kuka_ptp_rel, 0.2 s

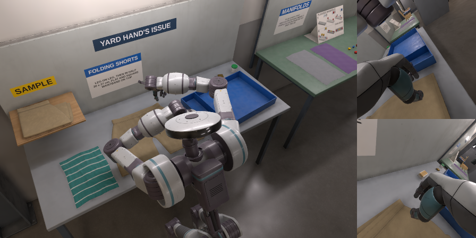R joints 117 35 -91 89 -124 105 -64, 842 -219 946, -1 0 -100, 41 -91 -1, 37, tips 22 30 152, 30 86 154, 6 89 154. L joints 92 11 -70 119 61 -79 17, 474 -256 954, 0 0 -100, -16 99 0, 42, tips 22 -26 153, 30 -88 154, 6 -89 154. Torso joints 408. Base. Camera -496 492 2328, 57 -38 -73, -53 -85 2

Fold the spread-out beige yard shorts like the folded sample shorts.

R: PTP_REL {A1 -1.03, A2 -1.25, A3 -0.45, A4 -1.88, A5 -0.83, A6 -0.41, A7 1.52}
R: GRIP(44.6)
R: SET_index({index_x -1.0, index_y -0.1, index_z -0.1})
R: SET_middle({middle_x 1.0, middle_y 0.3, middle_z -0.1})
L: PTP_REL {A1 -1.05, A2 -1.88, A3 -1.74, A4 -2.18, A5 -1.37, A6 1.45, A7 -1.54}
L: GRIP(43.4)
L: SET_thumb({thumb_x 0.0, thumb_y -1.0, thumb_z -0.5})
L: SET_index({index_x -0.8, index_y -0.5, index_z -0.5})
L: SET_middle({middle_x 0.7, middle_y 1.0, middle_z -0.2})
